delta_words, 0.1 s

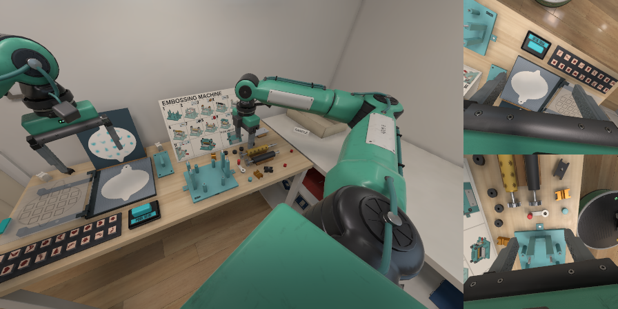R 50 394 538, 0 100 0, 53 1 -85, 76. L -348 271 306, 0 100 0, -72 0 -69, 110. Base. Camera 571, 0 66 75, 100 0 0

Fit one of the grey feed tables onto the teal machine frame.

R right 17 down 15 away 48 tipaway 0 L right 0
